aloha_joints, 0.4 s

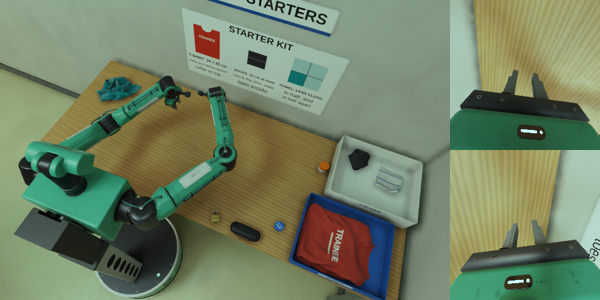R joints 88 33 -91 64 83 -70 -68, 813 -266 982, 31 7 -95, 93 16 32, 31. L joints 67 -7 -43 63 32 -108 -47, 728 -51 1013, 21 0 -98, -98 1 -21, 31. Torso joints 649. Base. Camera -119 -628 2303, 46 15 -88, 36 -93 3
[1.169, -0.115, -0.753, 1.097, 0.563, -1.882, -0.820, 0.28, 1.544, 0.575, -1.591, 1.118, 1.451, -1.223, -1.179, 0.28, 0.649, 0.000, 0.000, 0.000]

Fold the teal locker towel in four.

[1.169, -0.116, -0.753, 1.098, 0.563, -1.883, -0.819, 0.28, 1.545, 0.576, -1.591, 1.120, 1.450, -1.223, -1.178, 0.28, 0.649, 0.026, 0.115, 0.030]
